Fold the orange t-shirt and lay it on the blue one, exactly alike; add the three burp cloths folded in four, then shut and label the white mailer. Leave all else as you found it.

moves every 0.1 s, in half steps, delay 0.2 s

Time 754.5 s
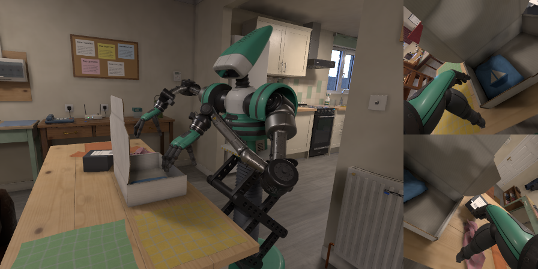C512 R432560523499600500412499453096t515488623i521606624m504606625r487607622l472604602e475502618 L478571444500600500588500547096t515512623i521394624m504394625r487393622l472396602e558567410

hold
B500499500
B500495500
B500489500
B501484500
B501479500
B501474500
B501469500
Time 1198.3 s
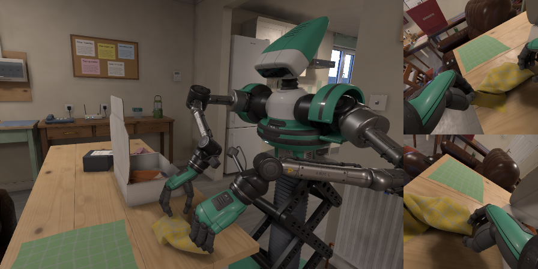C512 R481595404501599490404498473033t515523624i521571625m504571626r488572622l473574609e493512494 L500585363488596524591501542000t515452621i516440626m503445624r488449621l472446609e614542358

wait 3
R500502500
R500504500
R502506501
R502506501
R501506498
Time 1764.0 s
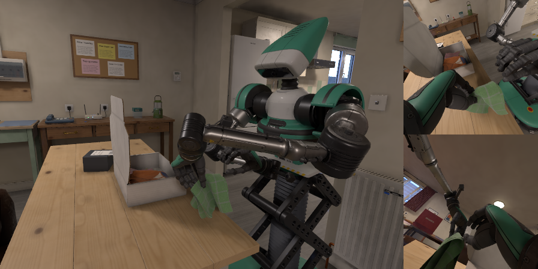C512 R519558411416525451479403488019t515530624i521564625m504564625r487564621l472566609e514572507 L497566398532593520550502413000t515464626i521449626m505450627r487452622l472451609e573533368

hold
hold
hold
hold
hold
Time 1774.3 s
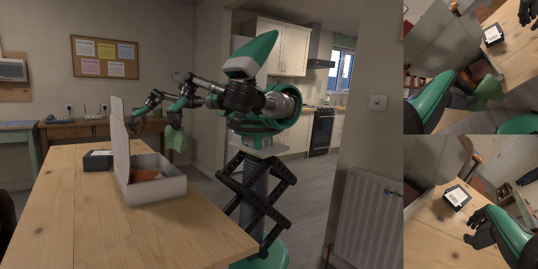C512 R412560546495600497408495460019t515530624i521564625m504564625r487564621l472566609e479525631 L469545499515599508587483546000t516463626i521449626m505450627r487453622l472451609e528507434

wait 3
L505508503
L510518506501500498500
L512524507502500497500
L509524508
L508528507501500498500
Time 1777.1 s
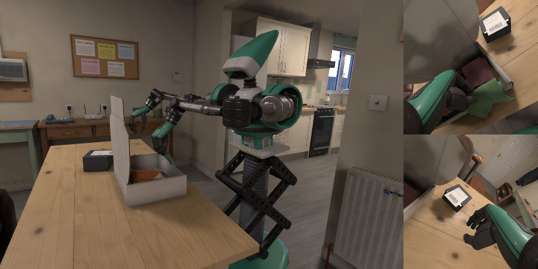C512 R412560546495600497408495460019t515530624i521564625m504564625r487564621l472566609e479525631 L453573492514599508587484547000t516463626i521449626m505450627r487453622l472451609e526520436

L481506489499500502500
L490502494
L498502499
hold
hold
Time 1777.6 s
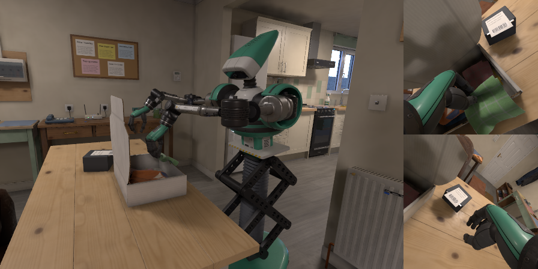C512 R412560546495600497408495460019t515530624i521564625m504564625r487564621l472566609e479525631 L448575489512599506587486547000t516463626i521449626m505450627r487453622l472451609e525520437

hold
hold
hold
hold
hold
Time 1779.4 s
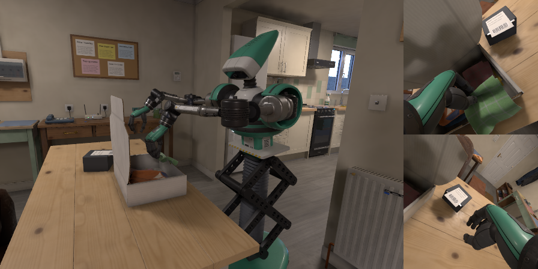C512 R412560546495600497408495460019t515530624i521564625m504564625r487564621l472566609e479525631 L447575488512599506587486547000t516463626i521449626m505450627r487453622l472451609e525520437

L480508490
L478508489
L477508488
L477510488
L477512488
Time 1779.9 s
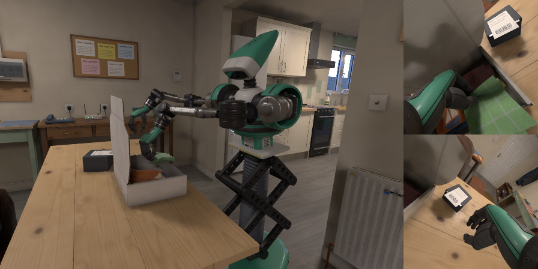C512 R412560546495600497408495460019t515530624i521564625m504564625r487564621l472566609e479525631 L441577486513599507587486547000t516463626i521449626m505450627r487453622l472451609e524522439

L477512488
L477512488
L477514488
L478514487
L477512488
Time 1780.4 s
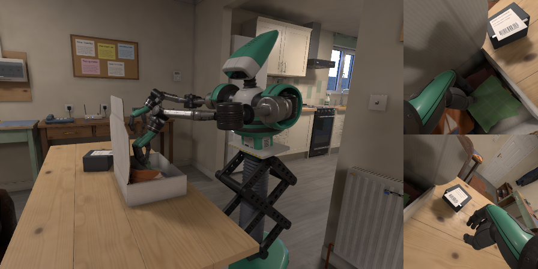C512 R412560546495600497408495460019t515530624i521564625m504564625r487564621l472566609e479525631 L435581483513599507587486547000t516463626i521449626m505450627r487453622l472451609e522524442

L478512489501500503500
L479510488
L481510489498500503500e494498510
L483508490
L485506491
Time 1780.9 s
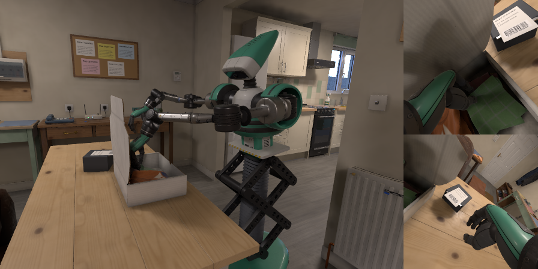C512 R412560546495600497408495460019t515530624i521564625m504564625r487564621l472566609e479525631 L428584479512599507587486547000t516463626i521449626m505450627r487453622l472451609e520526446

L488506493
L493504496
hold
hold
L501498498499502502500
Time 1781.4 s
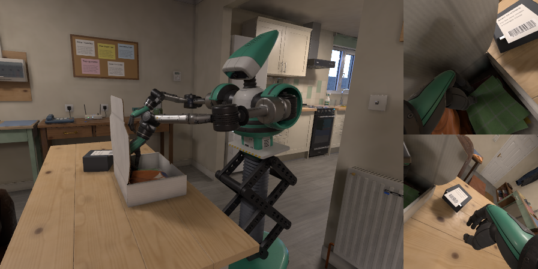C512 R412560546495600497408495460019t515530624i521564625m504564625r487564621l472566609e479525631 L425586478511599506587487547000t516463626i521449626m505450627r487453622l472451609e519526448

L501496498499506502500
L500496496500508500500
L501498494500510500500
L501500494500510500500
L502500497501508503500
L502502497501508503500
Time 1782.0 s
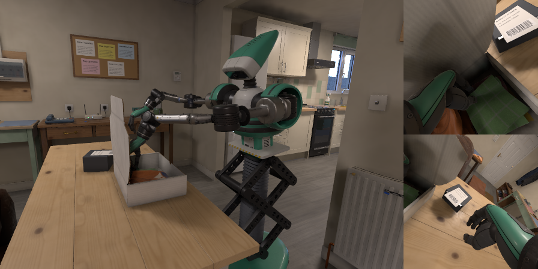C512 R412560546495600497408495460019t515530624i521564625m504564625r487564621l472566609e479525631 L425586477511599505590488542000t516463626i521449626m505450627r487453622l472451609e519526447

L502504497499506502500
L501502498499504502500
hold
hold
hold
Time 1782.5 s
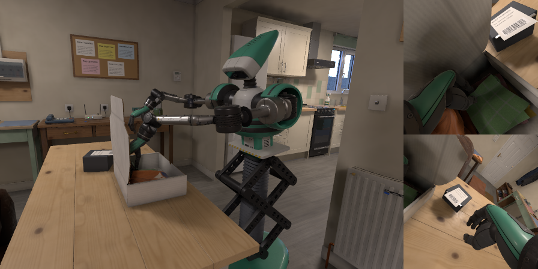C512 R412560546495600497408495460019t515530624i521564625m504564625r487564621l472566609e479525631 L426586476509600504593490536000t516463626i521449626m505450627r487453622l472451609e521527445

L500500500t504463481i498519491m500510493r500498500l500498500
L498500499t501482492i499504497m499497498r500490501l499491501
Lt500504498i500489500m500487498r499484501l499479501
L498498499t499512499i500485500m501487500r500483500l500482500
L498496499t499516500i500483499m501485499l501488499
L498494499t499511501i500490499m500491500r501493499l501495499
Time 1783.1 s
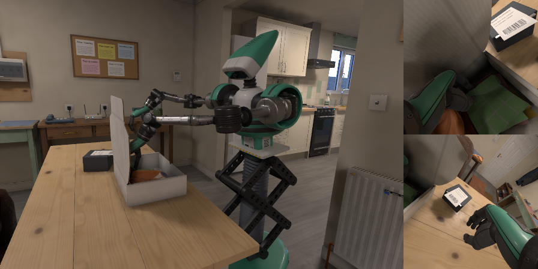C512 R412560546495600497408495460019t515530624i521564625m504564625r487564621l472566609e479525631 L425587476509600504593490536003t516462623i521444626m504443625r487441622l471438611e521527445

L500492500i500497500m500496500
L500490500t501500500i500501500
L500488500t500499500
L502486501
L504478500
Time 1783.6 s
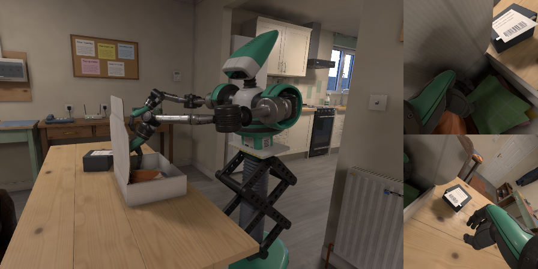C512 R412560546495600497408495460019t515530624i521564625m504564625r487564621l472566609e479525631 L425585475509600504593490536028t515475624i521431625m504432625r488432621l472430609e521526445

L506470501
L514460504
L520452505e508472484
L526448507
L529450506
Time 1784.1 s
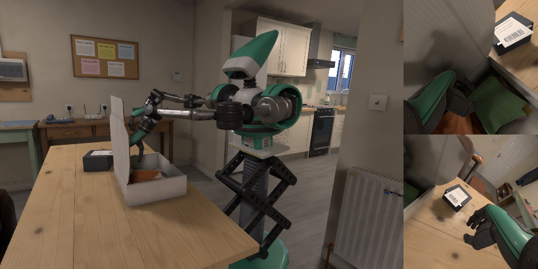C512 R412560546495600497408495460019t515530624i521564625m504564625r487564621l472566609e479525631 L427577476509600504593490536027t515474624i521432625m504432625r488432621l472430609e521523443

L521468504
hold
L500498500
hold
L500496500t500502500i500498500m500498500r500498500l500498500
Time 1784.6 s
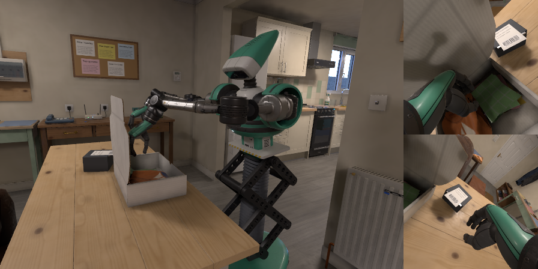C512 R412560546495600497408495460019t515530624i521564625m504564625r487564621l472566609e479525631 L432569477509600504593490536027t515474624i521432625m504432625r488432621l472430609e524518439

L504480498499498502500
L508464498497496505500
L509452496495496509500
L510448495495496511500
L510444492495496511500e514470485
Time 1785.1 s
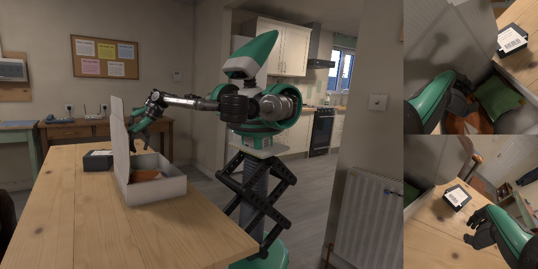C512 R412560546495600497408495460019t515530624i521564625m504564625r487564621l472566609e479525631 L433563476506600502592493538031t515476624i521430625m504430625r488430621l472428609e525517438

L509440489494496510500
L511436490494496510500
L512432488494496513500
L511428486493496515500
L510426483492496516500
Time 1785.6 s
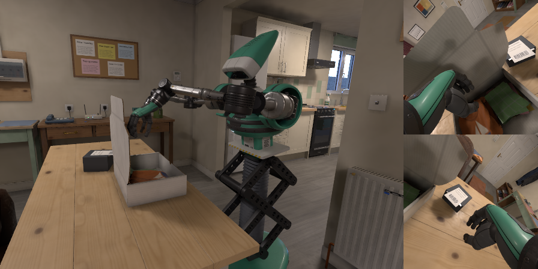C512 R412560546495600497408495460019t515530624i521564625m504564625r487564621l472566609e479525631 L435547474495600497591506541031t515476624i521430625m504430625r488430621l472428609e528509434

L509424482490496517500e521464489
L506420478490496517500
L504420474491496518500
L500424472490496520500
L496432472489496519500
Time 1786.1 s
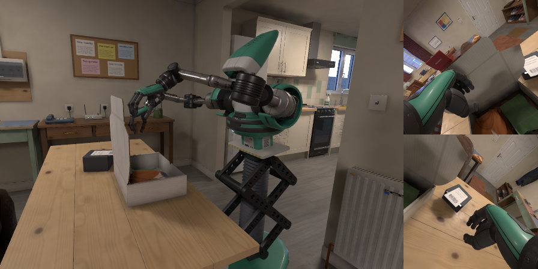C512 R412560546495600497408495460019t515530624i521564625m504564625r487564621l472566609e479525631 L436526468479597489587524543031t515476624i521430625m504430625r488430621l472428609e533501431

L492440471489498519500
L482450468491498518500e514484497
L470458465492498516500
L460474466492500514500
L454492468493500512500
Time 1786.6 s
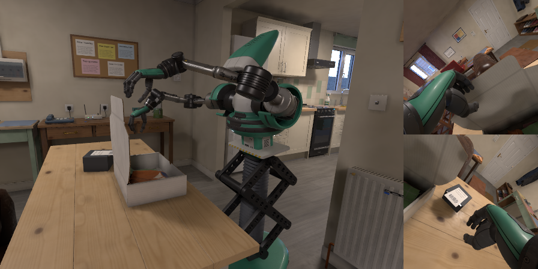C512 R412560546495600497408495460019t515530624i521564625m504564625r487564621l472566609e479525631 L433509459463591480580542543031t515476624i521430625m504430625r488430621l472428609e537496429

L458514472
L468532480
L480542490
L491540495
L497524498
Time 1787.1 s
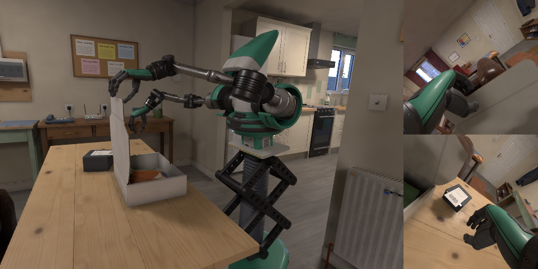C512 R412560546495600497408495460019t515530624i521564625m504564625r487564621l472566609e479525631 L422511452457587477577549541031t515476624i521430625m504430625r488430621l472428609e534499430

L500508500
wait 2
Lt500497500i500502500m500503500r500502500l500503500
Lt500494500i500504500m500505500r500505500l500505500
Lm500505500
Lt500495500i500504500m500505500r500505500l500505500
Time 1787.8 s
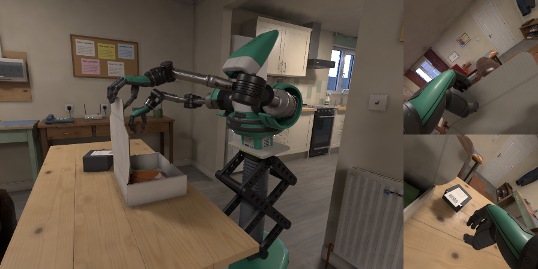C512 R412560546495600497408495460019t515530624i521564625m504564625r487564621l472566609e479525631 L421516452457587477577549541031t515476624i521430625m504431625r488430621l472428609e534501430

Lt500496500i500504500m500505500r500505500l500506500
Lt500496500i500504500m500505500r500505500l500506500
Lt500496500i500504500m500505500r500505500l500506500
Lt500496500i500504500m500505500r500505500l501506500
Lt500496500i500504500m500505500r500505500l501506500
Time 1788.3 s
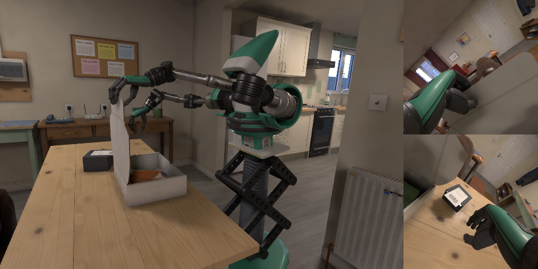C512 R412560546495600497408495460019t515530624i521564625m504564625r487564621l472566609e479525631 L421516452457587477577549541016t515468624i521437625m504439625r488438621l472437609e534501430

Lt500499500i500504500m500506500r500505500l501501500
Lt500501500i500505500m500506500r500505500
Li500505500r500505500
Li500505500
Li500505500
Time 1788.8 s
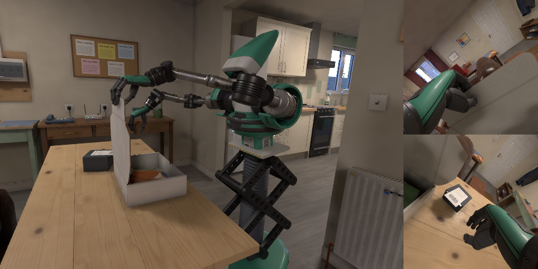C512 R412560546495600497408495460019t515530624i521564625m504564625r487564621l472566609e479525631 L421516452457587477577549541007t515466625i521443625m504447626r488445622l472441610e534501430

Lt500495499i500501499m500502499l500501499
Lt501491498i500502499m500503499
Lt501486496i500503498m500503498r500502499
hold
Li500504498m501505498r501503499
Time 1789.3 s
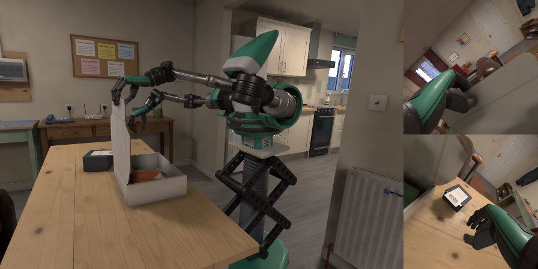C512 R412560546495600497408495460019t515530624i521564625m504564625r487564621l472566609e479525631 L421516452457587477577549541003t515466625i521448625m504449625r487448622l473441609e534501430

hold
hold
Li499503499
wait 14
L502500501497500505500e508496495
L503500502494500513500
L506500501492500516500
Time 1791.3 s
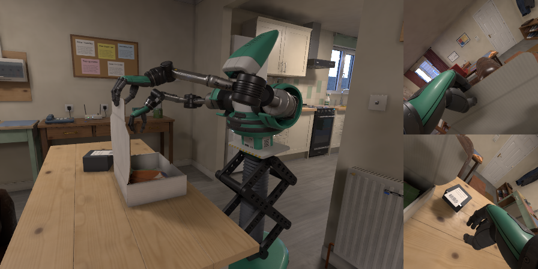C512 R412560546495600497408495460019t515530624i521564625m504564625r487564621l472566609e479525631 L421516452456587476577550541001t515465624i520449624m504450626r488448622l473441609e534501430

L510502503491500515500
L511502505491500515500
L510504506492500516500
L510504506492498516500
L510506506491498515500
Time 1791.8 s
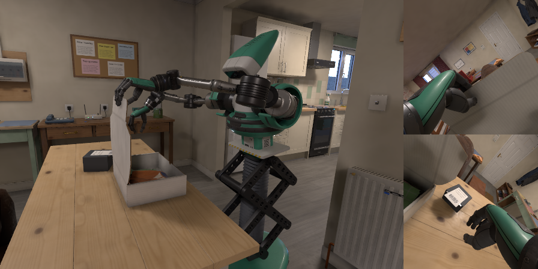C512 R412560546495600497408495460019t515530624i521564625m504564625r487564621l472566609e479525631 L423516453445578471569563536001t515465624i520448624m504450626r488448622l473441609e537503427

L510506506491500515500
L510508506491500515500e507508492
L509510505491500515500t502488497r500503498l501501500e506506494
L509512505493500515500
L507514504493498515500
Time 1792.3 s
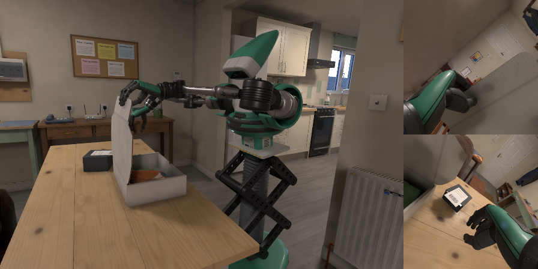C512 R412560546495600497408495460019t515530624i521564625m504564625r487564621l472566609e479525631 L426516454434567465559575531002t515465624i521447625m504450626r488448622l473440609e539505425

L507516504492498514500
L505518503492500514500
L495500497503500495500
hold
hold
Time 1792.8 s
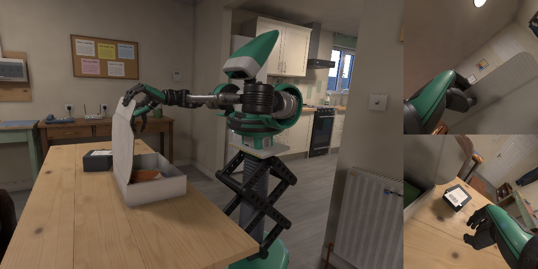C512 R412560546495600497408494460019t515530624i521564625m504564625r487564621l472566609e479525631 L428517456427557462550582526002t515464624i521446625m504449626r487447622l473439609e540508423

hold
hold
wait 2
L499502502498498503500
L504502505496498507500
L509504505494498510500
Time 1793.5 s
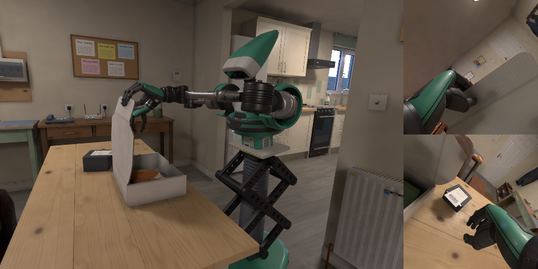C512 R412560546495600497408495460019t515530624i521564625m504564625r487564621l472566609e479525631 L427516455430561463554579529002t515465625i521446625m504450626r487447622l473439609e540507424

L507506504492498514500
L507506504490498517500
L507508504490500520500
L507508504490500520500
L507508504489498519500i500507498m500505497r500502499
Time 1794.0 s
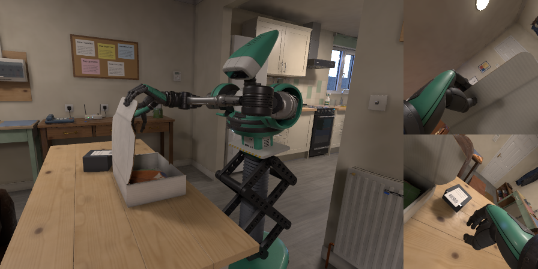C512 R412560546495600497408495460019t515530624i521564625m504564625r487564621l472566609e479525631 L429517456424551459545586524002t515465625i521446625m504450626r487447622l473439610e540510423

L507508504489498519500
L505508503490500520500
L505508503490500520500
L505508503489498519500
L505508503489498519500
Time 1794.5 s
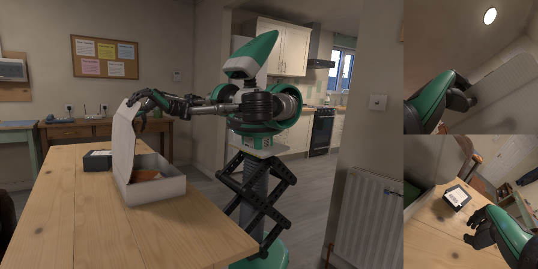C512 R412560546495600497408495460019t515530624i521564625m504564625r487564621l472566609e479525631 L431518457417534456530594516003t515465625i521445626m504450626r487447622l473439610e540514423

L505508503490498520500
L506506501491500518500
L504506500491500515500
L504506500492498514500
L503506502494498513500
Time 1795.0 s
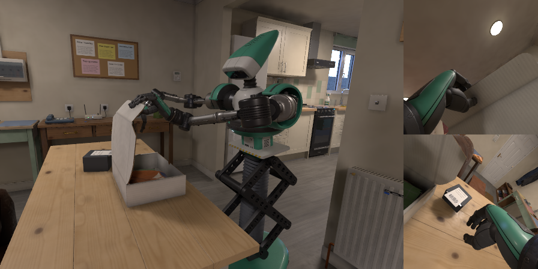C512 R412560546495600497408495460019t515530624i521564625m504564625r487564621l472566609e479525631 L433519458413518454516598508003t515465625i521445626m504450626r487447622l473439610e539518423

L503504502495500511500
L502504501496500507500
L500504500497500505500
hold
hold
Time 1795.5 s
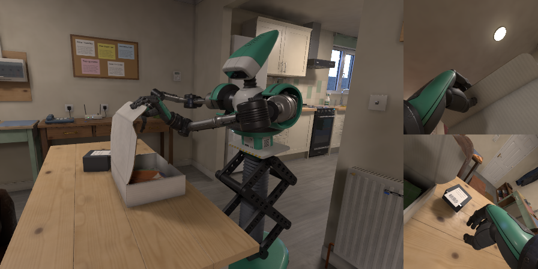C512 R412560546495600497408495460019t515530624i521564625m504564625r487564621l472566609e479525631 L434520459412509453508600504003t515465625i521445626m504450626r487447622l473439609e538520424

Lt503488497i499509497m500504498
hold
L500500500501498503500
L502502501
L502504501
